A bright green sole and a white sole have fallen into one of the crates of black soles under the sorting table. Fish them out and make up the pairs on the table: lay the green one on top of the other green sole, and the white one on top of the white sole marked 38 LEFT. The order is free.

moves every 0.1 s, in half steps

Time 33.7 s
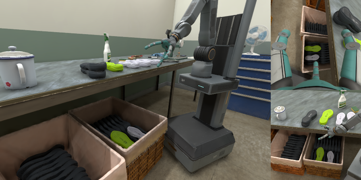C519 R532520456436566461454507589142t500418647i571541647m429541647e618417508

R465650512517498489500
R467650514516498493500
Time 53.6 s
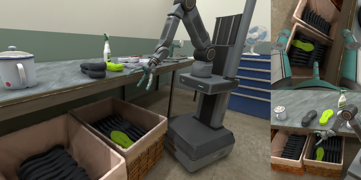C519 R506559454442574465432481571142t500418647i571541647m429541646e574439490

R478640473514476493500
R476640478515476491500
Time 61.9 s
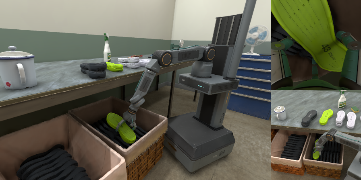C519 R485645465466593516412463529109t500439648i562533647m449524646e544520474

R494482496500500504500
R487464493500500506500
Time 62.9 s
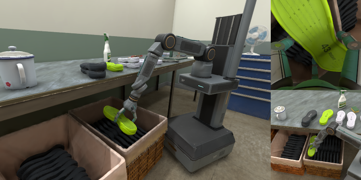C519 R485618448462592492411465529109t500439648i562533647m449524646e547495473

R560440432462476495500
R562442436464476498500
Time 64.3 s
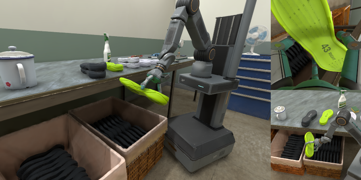C519 R516559427448570451416447513109t500439648i562533647m448523646e574446476

R487354551507510522500
R474360560507514520500
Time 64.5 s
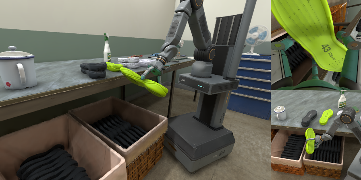C519 R515548431443568454420442514109t500439648i562533647m448523646e581438481

R463368571507516516500
R449378580507518512500
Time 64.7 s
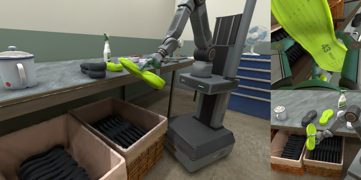C519 R512538437438567458423438516109t500439648i562533647m448523646e587432486

R440388588507520508500
R430400595504522504500
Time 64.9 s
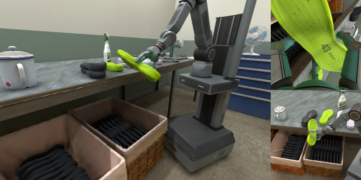C519 R507529444435566463425437519109t500439648i562533647m448523646e591428492

R425410599504522500500
R421422602504522494500
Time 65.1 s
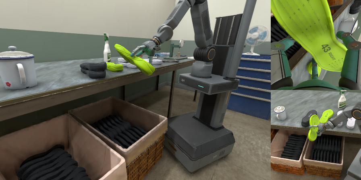C519 R503524450433566466426437522109t500439648i562533647m448523646e593426496

R415432606505524490500
R413442610505524484500
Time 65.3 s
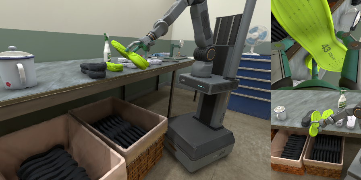C519 R496518457433568471426438526109t500439648i562533647m448523646e594425500

R410448616503522480500
R408454620501522478500
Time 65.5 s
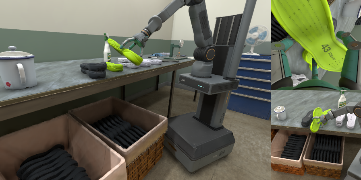C519 R487513469436573477424443531109t500439648i562533647m448523646e592425503

R406460623500520476500
R408468622500520472500
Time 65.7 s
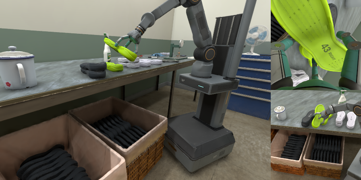C519 R482511476439576480423447534109t500439648i562533647m448523646e588427506

R410476622500520466500
R418486618499518460500
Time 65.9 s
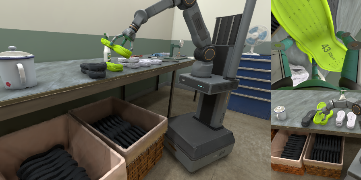C519 R475509486444581483420454538109t500439648i562533647m448523646e582430508

R427496611501516456500
R442506598501514454500
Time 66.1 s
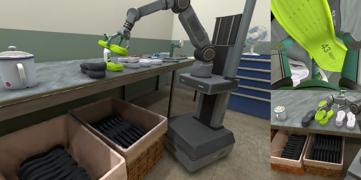C519 R468509497456589485416466543109t500439648i562533647m448523646e574435511

R456514583499512456500
R469522568499510456500
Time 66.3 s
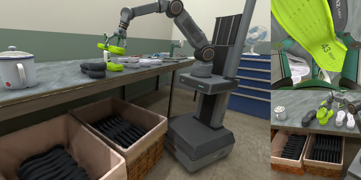C519 R465510502465593486414474545109t500439648i562533647m448523646e565442514

R478532560499508458500
R485552551499506460500
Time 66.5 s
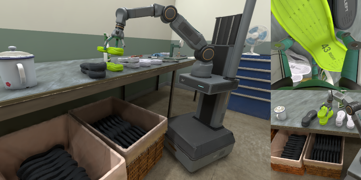C519 R463514508478597487413487547109t500439648i562533647m448523646e557450516

R491568545498504464500
R496574530498502472500
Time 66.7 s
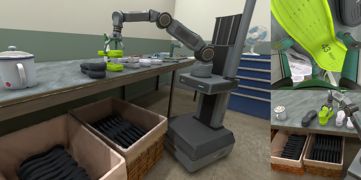C519 R462518511486598487412494548109t500439648i562533647m448523646e550460518

R499568516
R500558506
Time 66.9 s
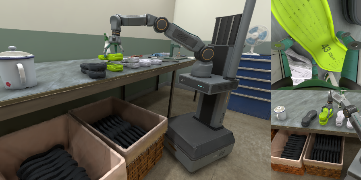C519 R462524513492599486412500548109t500439648i562533647m448523646e546467519

R502546500500502500500
R502530500
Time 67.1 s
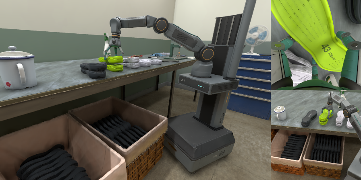C519 R462528513493599486412500548109t500439648i562533647m448523646e546468519

hold
R502504500
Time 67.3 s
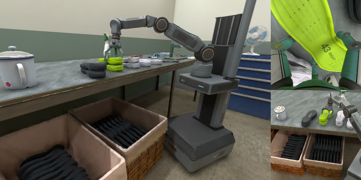C519 R462530513492599486413500549109t500439648i562533647m449523646e546467519

Rm525492498
hold
hold
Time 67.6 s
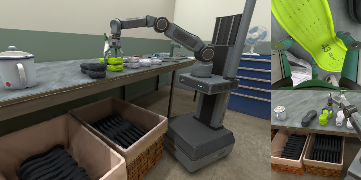C519 R462531513492599486413500549108t500439647i562533647m449523646e546467519

Rt500511500i474488501m523491498
Rt500502502i483493504m512497503
Rt500488502i499502503m492508504
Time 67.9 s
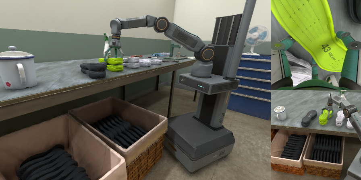C519 R462531513492599486413499549109t500439648i562533647m448523647e546467519

Rt500480499i508508500m485512501
Rt500481497i509509498m479516497
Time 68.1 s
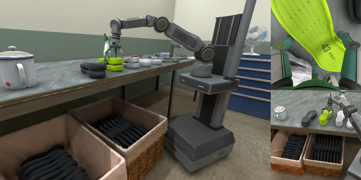C519 R462530513492599487413499549123t500429649i564536648m442529650e546467519

Ri509507497m485515495
Rt500496499i504502499m493508498
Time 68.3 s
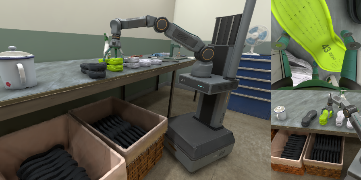C519 R462531513492599486413500549142t500419647i570541646m429539647e546467519

Rt500499500i501500500m500503500
Rm501499501
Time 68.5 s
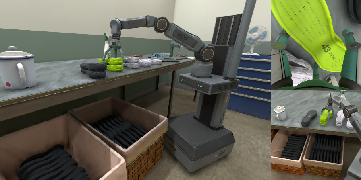C519 R462531513492599486413500549142t500418646i572541646m428542646e546467519

hold
R502494500
R502480500
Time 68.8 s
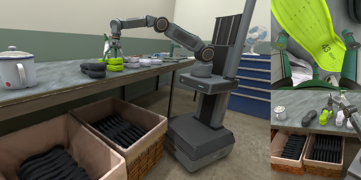C519 R462531513492599486413500549142t500418647i572541646m428541647e546467519

R504460500
R508434497500500504500
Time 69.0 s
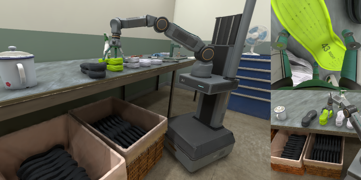C519 R462529513492599486413500549142t500418647i572541646m428541647e546467519

R518416493499500508500
R537414483499498516500
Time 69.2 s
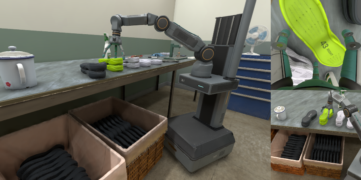C519 R463523512490599486413498549142t500418647i572541646m428541647e548464519

R554424474498498524500
R574430465496500532500
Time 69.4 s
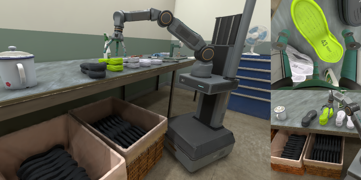C519 R465518511487598486412495548142t500418647i572541646m428541647e554454518

R588434460495500540500
R595436457493502543500
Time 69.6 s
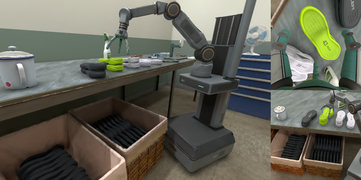C519 R472511507475596484413486548142t500418647i572541646m428541647e566442517

R595440459495500542500
R584450464494500536500
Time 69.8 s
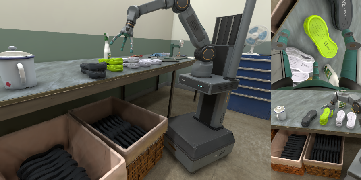C519 R479506504464592483416476549142t500418647i572541646m428541647e578432516

R566460471496500528500
R545472481497500520500
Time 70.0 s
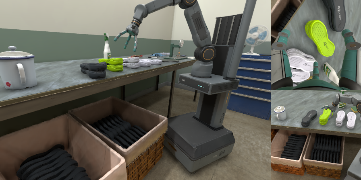C519 R485502501456588482418469549142t500418647i572541646m428541647e588426515

R525484490
hold
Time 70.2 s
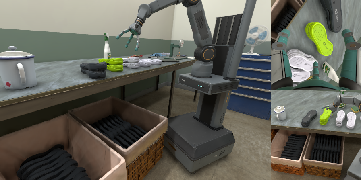C519 R487501500452586481420466549142t500418647i572541646m428541647e592424515

hold
hold
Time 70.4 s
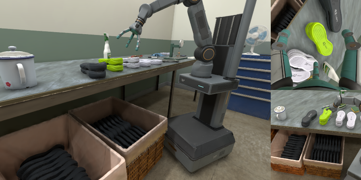C519 R488500500451585481420465549142t500418647i572541646m428541647e593424515

hold
hold
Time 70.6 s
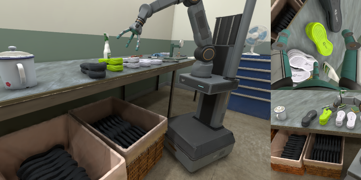C519 R488500500451585481420465549142t500418647i572541646m428541647e593424515

hold
hold
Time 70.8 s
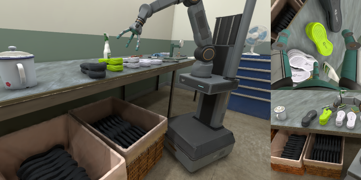C519 R488500500451585481420465549142t500418647i572541646m428541647e593424515

hold
hold
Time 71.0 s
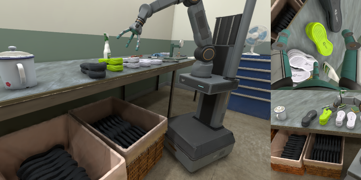C519 R488500500451585481420465549142t500418647i572541646m428541647e593424515

done
